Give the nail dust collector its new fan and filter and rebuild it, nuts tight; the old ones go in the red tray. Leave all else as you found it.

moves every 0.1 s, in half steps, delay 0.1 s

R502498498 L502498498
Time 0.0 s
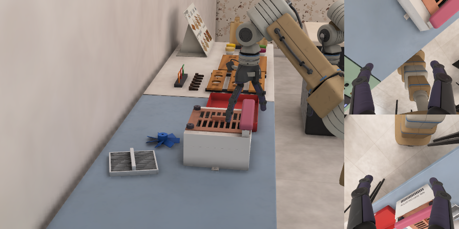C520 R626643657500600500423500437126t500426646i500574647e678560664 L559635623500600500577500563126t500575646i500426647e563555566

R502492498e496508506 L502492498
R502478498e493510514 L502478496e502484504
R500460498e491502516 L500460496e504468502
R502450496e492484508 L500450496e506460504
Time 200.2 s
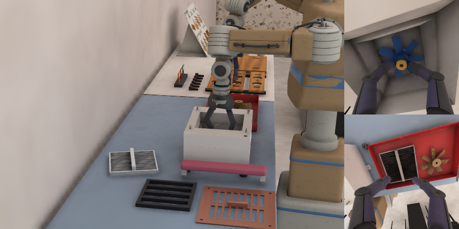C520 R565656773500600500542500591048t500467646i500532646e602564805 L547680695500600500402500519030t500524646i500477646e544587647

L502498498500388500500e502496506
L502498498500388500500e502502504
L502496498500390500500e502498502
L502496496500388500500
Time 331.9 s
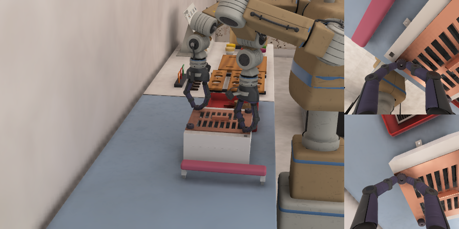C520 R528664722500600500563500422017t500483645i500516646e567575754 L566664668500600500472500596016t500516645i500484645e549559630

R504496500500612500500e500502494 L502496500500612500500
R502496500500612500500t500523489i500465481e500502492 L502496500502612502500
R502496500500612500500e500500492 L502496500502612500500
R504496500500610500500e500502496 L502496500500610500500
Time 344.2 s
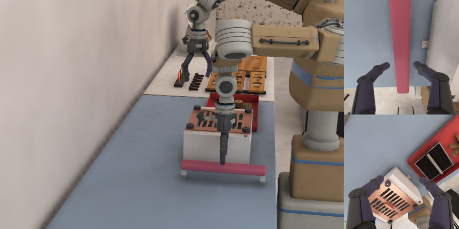C520 R529642747500600500572500569080t500451646i500548646e576552770 L545676636500600500517500599054t500535646i500465647e546574593

R503484522500466500500e502504510
R503490512500486500500
hold
hold
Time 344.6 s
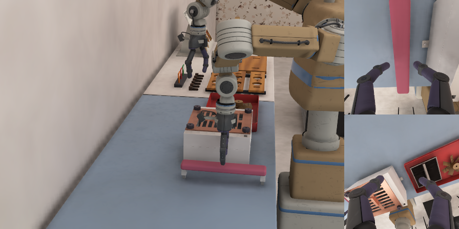C520 R529640750500600500561500580080t500451646i500548646e577552772 L545677636500600500517500599054t500535646i500465647e546574593

R504498500
L502498500
L502506502
L500516502
L500530502
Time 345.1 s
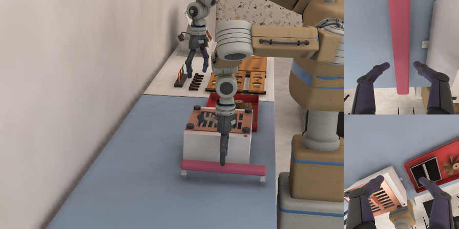C520 R529640750500600500561500579080t500451646i500548646e577552772 L545678637500600500517500598054t500535646i500465647e545576594

L502538500
L502530500
L502518500t500494500i500506500
L502510500t500488500i500512500
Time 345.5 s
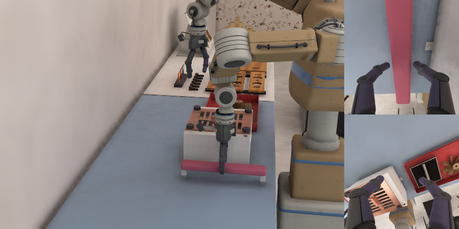C520 R529640750500600500561500579080t500451646i500548646e577552772 L545686637500600500517500598052t500534646i500466647e545581595

Lt500488500i500512500
L502500500t500497499i500505499
L502498500t500495498i500510497
Lt500491496i500516494
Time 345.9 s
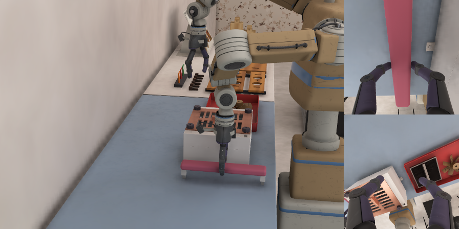C520 R529640750500600500561500579080t500451646i500548646e577552772 L545686637500600500517500598039t500528646i500472647e545582595

Lt500490497
Lt500488497i500516496
hold
hold
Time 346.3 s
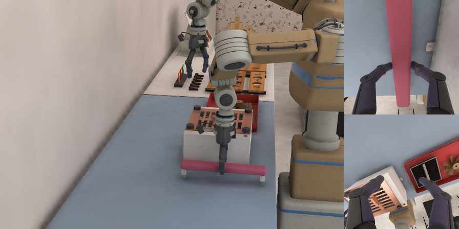C520 R529640750500600500561500579080t500451646i500548646e577552772 L545686637500600500517500598034t500526646i500475646e545582595

hold
hold
L502488500t500489497i500515496
L502476500
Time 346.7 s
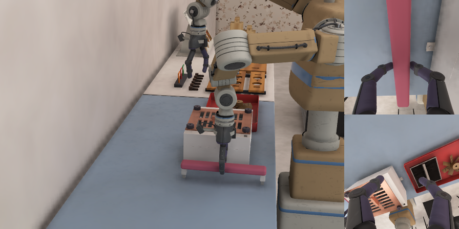C520 R529640750500600500561500579080t500451646i500548646e577552772 L545686637500600500517500598031t500524645i500476646e545581595

L502462500
L502450500
L502438500
L504432500500502500500
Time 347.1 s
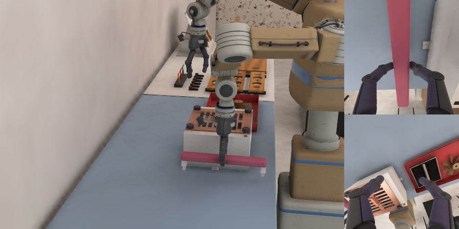C520 R529640750500600500561500579080t500451646i500548646e577552772 L545676637500600500517500598030t500523645i500477646e546574593

L504428502
L502428500
L502428500e514448495
L504428504500498500500
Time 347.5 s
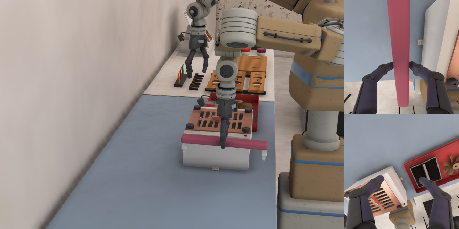C520 R529640750500600500561500579080t500451646i500548646e577552772 L545660637500600500518500598029t500523645i500477646e549563590

L513434523500492500500
L524440543498482500500
L533460566498456498500
L540480582500430498500
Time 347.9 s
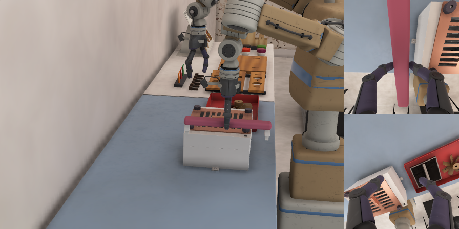C520 R529640750500600500561500579080t500451646i500548646e577552772 L549649645500600500501500600029t500523645i500477646e550555597

L544492590500416500500
L546496590502412500500e495502594
L546498588502414500500
L546498586502412500500
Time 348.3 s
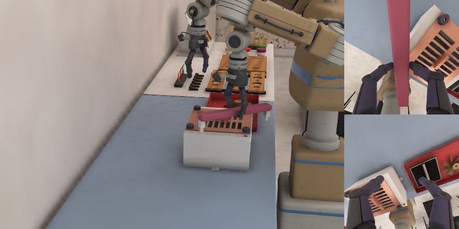C520 R529640750500600500561500579080t500451646i500548646e577552772 L558648665500600500441500581029t500523645i500477646e548555618

L546498586502412500500
L544500586502416500500e520508587
L540506576500428498500e528498579
L535510564500442498500
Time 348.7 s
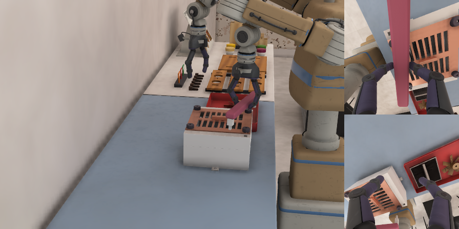C520 R529640750500600500561500579080t500451646i500548646e577552772 L567649684500600500405500532029t500523645i500477646e553557637

L524510543502466500500
L513508523502488502500
L506504508502498500500
hold
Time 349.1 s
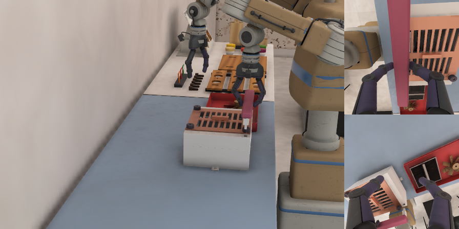C520 R529640750500600500561500579080t500451646i500548646e577552772 L570651691500600500401500517029t500523645i500477646e555559644

L502496498502500500500
hold
hold
hold
hold
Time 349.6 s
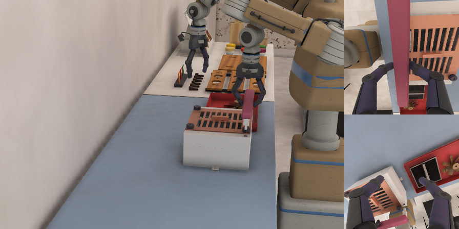C520 R529640750500600500561500579080t500451646i500548646e577552772 L570651691500600501401500517029t500523645i500477646e555559644

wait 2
L500506496
L500516496
L500518496
L502516496
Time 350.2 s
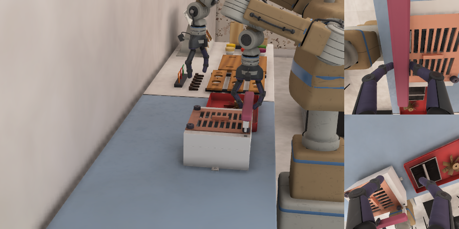C520 R529640750500600500561500579080t500451646i500548646e577552772 L570654691500600501401500517029t500523645i500477646e554561644

L502514496
L502510498
L502508498
L502508498
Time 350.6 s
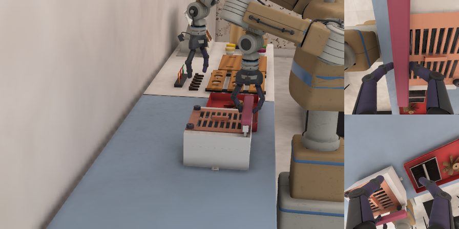C520 R529640750500600500561500579080t500451646i500548646e577552772 L570658690500600501401500517029t500523645i500477646e554563645

L502504498500500498500
hold
hold
hold
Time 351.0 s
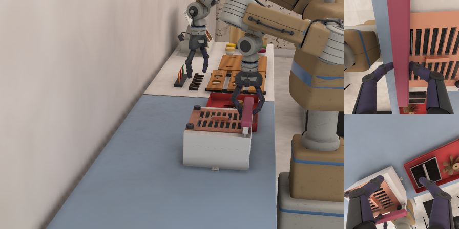C520 R529640750500600500561500579080t500451646i500548646e577552772 L570658690501600500401501517029t500523645i500477646e554564645

hold
L502500496
L502504496
L502506498
L502508498t500493498i500510497
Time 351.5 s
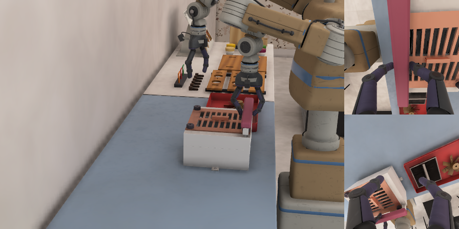C520 R529640750500600500561500579080t500451646i500548646e577552772 L570660690501600500401501517029t500523645i500477646e554565645

Lt500498499i500504499
Lt500501500i500499500
Lt500503500i500497500
Lt500505500i500495500
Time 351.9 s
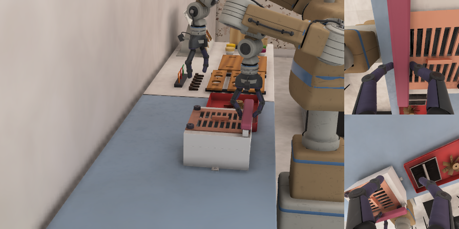C520 R529640750500600500561500579080t500451646i500548646e577552772 L570661690501600500401501517033t500525646i500475646e553566645

Lt500514500i500486500
Li500487500
Lt500509500i500490500
Li500496500
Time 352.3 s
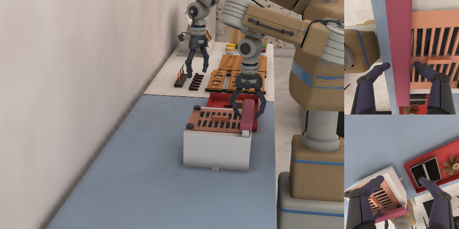C520 R529640750500600500561500579080t500451646i500548646e577552772 L570660690501600500401501517059t500538646i500463646e553566645

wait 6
L502498496
hold
hold
hold
L500494498
L500488498
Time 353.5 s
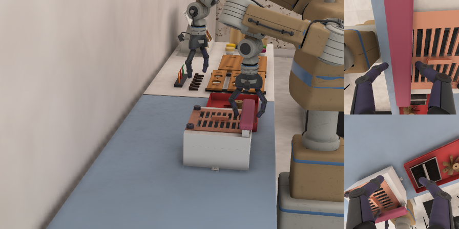C520 R529640750500600500561500579080t500451646i500548646e577552772 L570660690501600500401501517060t500539646i500462646e553565645

L502478498
L500470494t500506500i500494500
L489458471t500510500i500490500
L475452447
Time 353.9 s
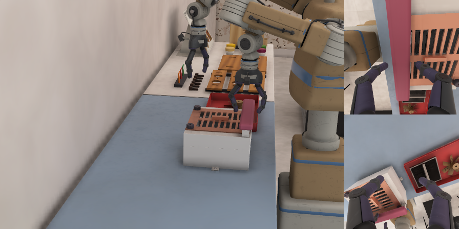C520 R529640750500600500561500579080t500451646i500548646e577552772 L569654688501600501401501517069t500543646i500458646e553561641

L462460424
L454476412e478478409
L451486405e485484405
L452490408e491490405
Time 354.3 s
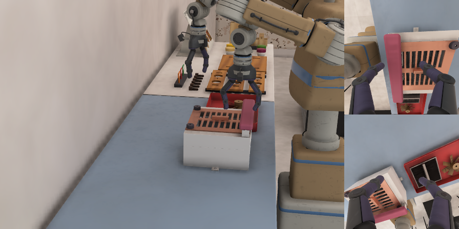C520 R529640750500600500561500579080t500451646i500548646e577552772 L559648670501600501401501517079t500548646i500452646e549556622

L453490406498500502500
L453490406
L450490407
L450490407
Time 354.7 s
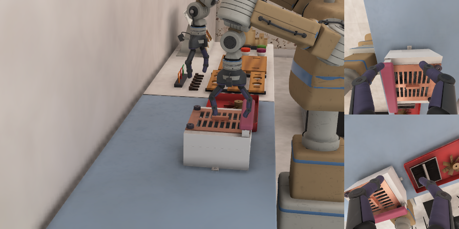C520 R529640750500600500561500579080t500451646i500548646e577552772 L548647650501600501401500517079t500548646i500452646e549555600

L452490408
L454490410
L456490416
L462490426e522498453
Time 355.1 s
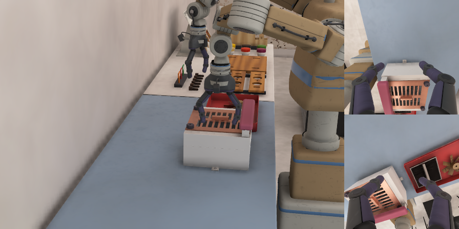C520 R529640750500600500561500579080t500451646i500548646e577552772 L537645630501600501401501517079t500548646i500452646e554556582

L473492447
L485494469
L495496488
hold
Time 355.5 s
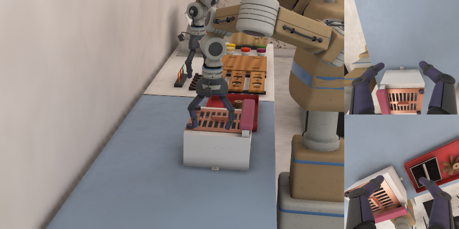C520 R529640750500600500561500579080t500451646i500548646e577552772 L533644622501600501401501517079t500548646i500452646e557556577

hold
hold
hold
hold
L504496504
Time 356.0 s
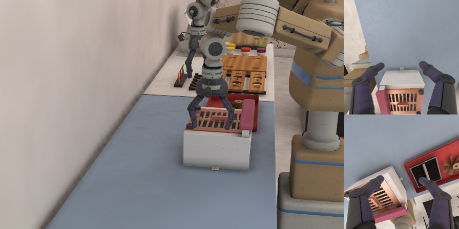C520 R529640750500600500561500579080t500451646i500548646e577552772 L533644622500600500401500517079t500548646i500452646e557556577

hold
hold
hold
hold
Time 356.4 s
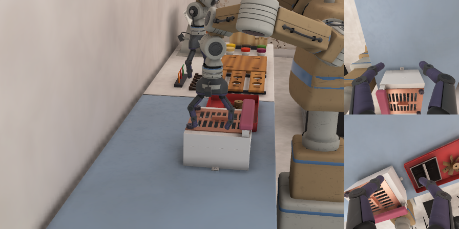C520 R529640750500600500561500579080t500451646i500548646e577552772 L533644622500600500401500517079t500548646i500452646e557556577

hold
hold
hold
hold
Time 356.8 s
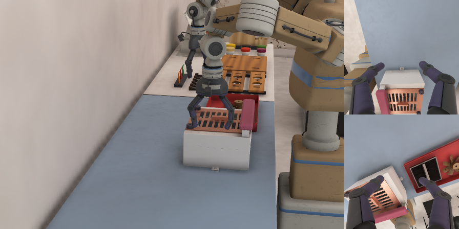C520 R529640750500600500561500579080t500451646i500548646e577552772 L533644622500600500401500517079t500548646i500452646e557556577

hold
hold
hold
hold
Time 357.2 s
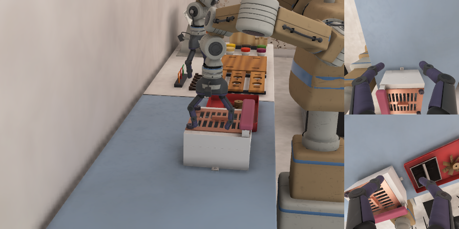C520 R529640750500600500561500579080t500451646i500548646e577552772 L533644622500600500401500517079t500548646i500452646e557556577

done
